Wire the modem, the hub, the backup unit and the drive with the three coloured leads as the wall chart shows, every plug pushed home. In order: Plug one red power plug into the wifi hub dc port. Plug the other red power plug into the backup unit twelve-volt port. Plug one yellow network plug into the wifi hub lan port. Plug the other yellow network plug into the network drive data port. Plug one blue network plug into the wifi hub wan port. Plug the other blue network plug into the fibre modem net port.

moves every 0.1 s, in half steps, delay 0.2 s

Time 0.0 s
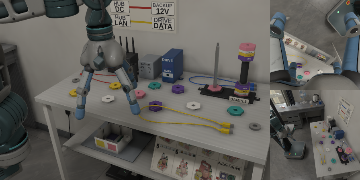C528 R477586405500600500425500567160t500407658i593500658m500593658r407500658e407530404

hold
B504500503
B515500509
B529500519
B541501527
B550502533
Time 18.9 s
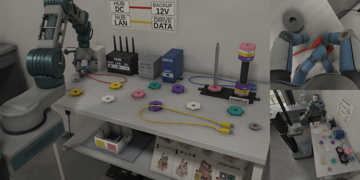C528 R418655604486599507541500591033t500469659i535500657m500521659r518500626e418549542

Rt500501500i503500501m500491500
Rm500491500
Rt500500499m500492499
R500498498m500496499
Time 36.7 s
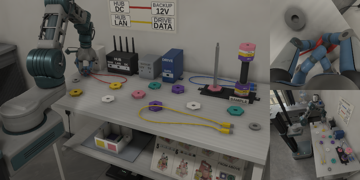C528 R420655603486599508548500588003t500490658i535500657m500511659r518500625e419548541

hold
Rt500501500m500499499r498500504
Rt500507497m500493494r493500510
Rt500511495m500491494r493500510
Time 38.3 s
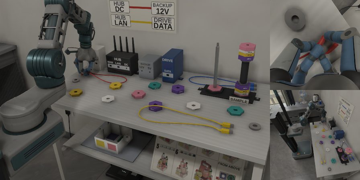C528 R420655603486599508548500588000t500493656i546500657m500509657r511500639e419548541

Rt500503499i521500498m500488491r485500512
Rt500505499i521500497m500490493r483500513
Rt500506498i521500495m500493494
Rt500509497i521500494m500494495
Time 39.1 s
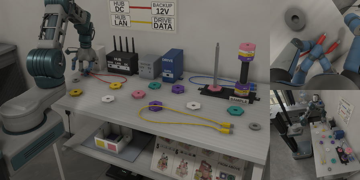C528 R420655603486599508548500588000t500492657i595500652m500507655r511500639e419548541

R500482500t500500497i507500498m500493499r489500510
R500462500m500491498r486500511
R500452500t500503495i506500497m500489496r483500512
R500456500t500506496i507500497m500489495
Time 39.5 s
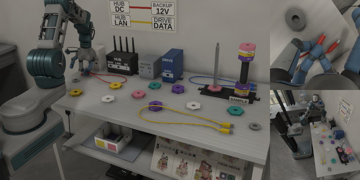C528 R420654603486599508548500588000t500492656i606500647m500508656r511500639e419548540

R500474500t500509496i507500497m500489493
hold
hold
hold
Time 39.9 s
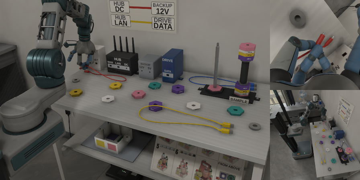C528 R420645603486599508548500588000t500490656i614500644m500505657r511500639e418545537

R499496498
R495476488
R491454477
R494444466500504500500
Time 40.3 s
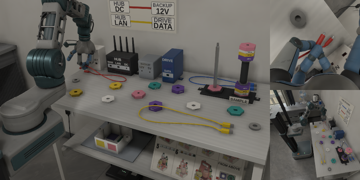C528 R420645602486599508548500588000t500491656i616500643m500506657r510500639e418544536

R502448455500508500500
R518458443502516499500
R532464427503522497500
R545468416505528497500
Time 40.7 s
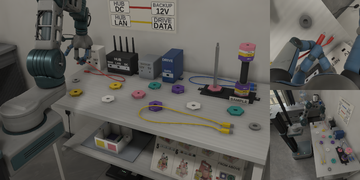C528 R419634596486599509550499586000t500491656i616500643m500506656r510500639e416538527

R550472409504530499500e505476400
R555474406504532499500
R555474406506532499500
R553474408506530499500
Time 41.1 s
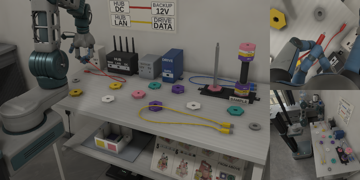C528 R428627578491598516566494575000t500491656i616500643m500506656r510500639e416531507

R553474408506530499500
R553474406506532499500
R551474405506532501500
R553474408508530502500
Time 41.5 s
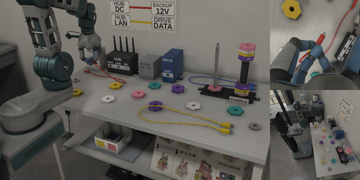C528 R442621556497597524583489554000t500491656i616500643m500506656r510500639e412531479

R555476408508530502500
R555474408509532504500
R553474408509530504500
R553474408509530504500
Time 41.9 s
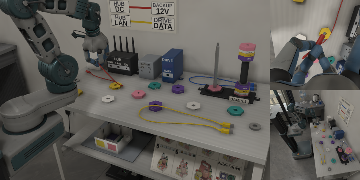C528 R453616539501595530593488535000t500491656i616500643m500506656r510500639e406534468

R552474410509530504500
R551476415509528504500
R548478421509524504500
R542478426509522506500
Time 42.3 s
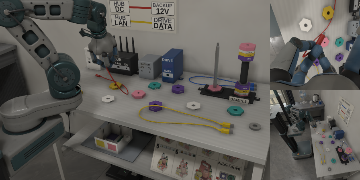C528 R464610519506593537599489512000t500491656i616500643m500506656r510500639e400537462

R539478431509522506500
R536480437509520504500
R530482443509518504500
R527482449507516504500
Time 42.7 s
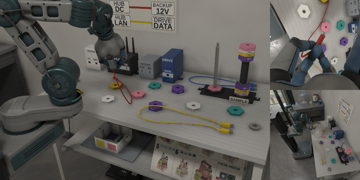C528 R474605503510590542599492494000t500491656i616500643m500506657r510500639e403536461

R526482453505514503500
R523484454505512503500
R523484456507512504500
R523484456507512504500
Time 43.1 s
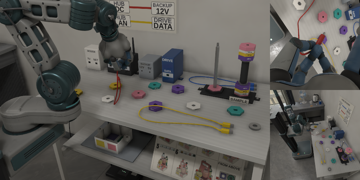C528 R480601491513588546598496481000t500491656i616500643m500506657r510500639e408534458

R522484460505512503500
R514490475503508503500
hold
hold
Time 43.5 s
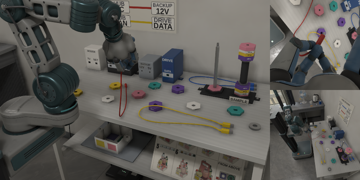C528 R485598482515586549596499472000t500491656i616500643m500506657r510500639e413532455

hold
hold
hold
hold
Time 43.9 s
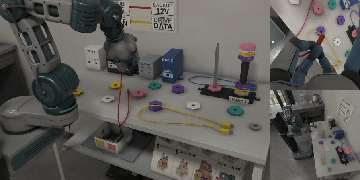C528 R486597481515586549596500471000t500491656i616500643m500506657r510500639e414532454

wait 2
R491518537502504500500
R483536572505506503500
R479544590505508503500
R482544586505508503500e473510520
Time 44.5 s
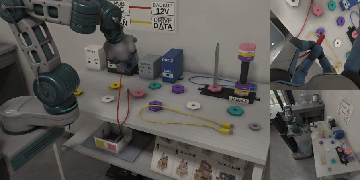C528 R485600486515585550595501469000t500491656i616500643m500506657r510500639e413532455

R482544584505508503500
R483542580503508503500e489504495
R485534564503508503500e503500451
R489524547e517496430
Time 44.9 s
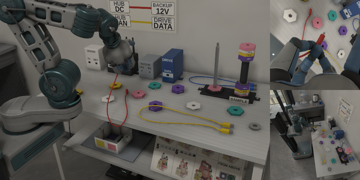C528 R481610505515584552593506464000t500492656i616500643m500506657r510500639e408534460

R492518535504504501500e526494441
R491518537504504501500e528492459
R489522545504504501500e535490475
R485532564504506501500e549488491
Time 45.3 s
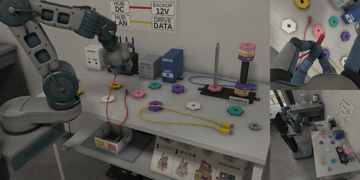C528 R479615515516583553592508461000t500492656i616500643m500506657r510500639e411533450

R483540580505508503500e558488514
R482544586505508503500e559490537
R482544586507508504500e560494551
R480544586507508504500e557496563
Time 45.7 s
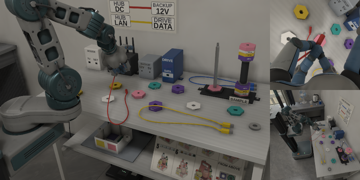C528 R475624532516582555589512456000t500492656i616500643m500506657r510500639e425530451

R480544586507508504500e551502572
R481544588507508504500e545510579
R482542586505508503500e535516584
R483542582505508503500
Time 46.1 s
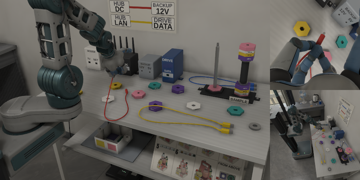C528 R471632548517580558586516452000t500492656i616500643m500506657r510500639e434530462

R485540581507506504500
R490538576506506501500
R496534567506506501500
R500530562
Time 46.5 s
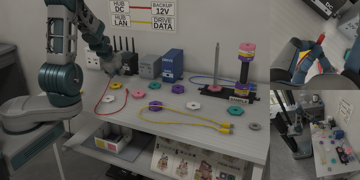C528 R467641566517579559583521448000t500492656i616500643m500506657r510500639e440534481

R506528555503502503500
R511524548
R512518536502502500500
R506510518
